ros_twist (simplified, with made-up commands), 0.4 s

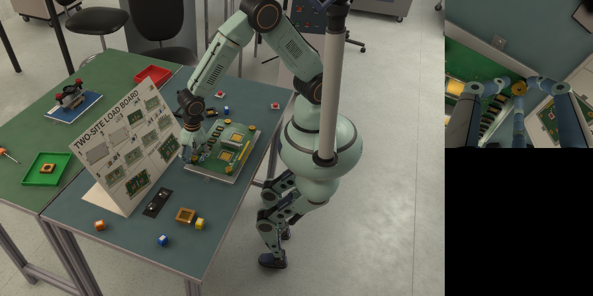R 366 262 48, 0 0 -100, 99 -17 0, 34, tips 0 -25 146, 21 12 146, -22 13 147. Base. Camera 69 1169 987, 15 -71 -68, -98 -21 1

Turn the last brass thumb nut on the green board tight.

twist: {linear: {x: 0.000, y: 0.000, z: 0.000}, angular: {x: -0.01, y: 0.00, z: 2.20}}
gripper: {position: 0.034}
thumb: {thumb_x: 0.000, thumb_y: 0.000, thumb_z: 0.000}
index: {index_x: 0.000, index_y: 0.000, index_z: 0.000}
middle: {middle_x: 0.000, middle_y: 0.000, middle_z: 0.000}
cmd_vel: {linear: {x: 0.000, y: 0.000}, angular: {z: 0.000}}
